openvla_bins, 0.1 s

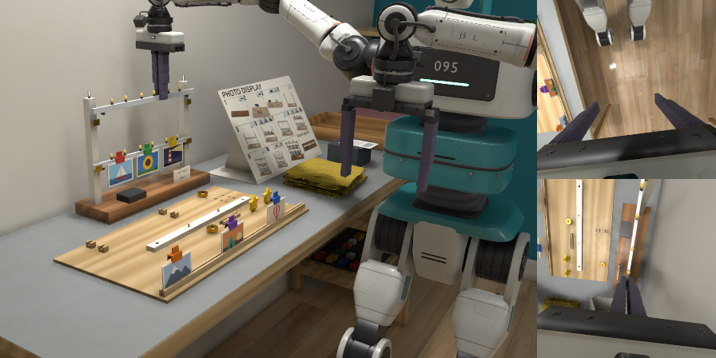R -287 -225 1582, -3 95 32, -84 -19 50, 5. L 198 -5 1024, -3 95 31, 85 19 -49, 128. Base. Camera 574, 3 -95 -31

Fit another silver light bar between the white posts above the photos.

127 129 128 128 128 128 0 128 128 128 128 128 128 255 128 128 128
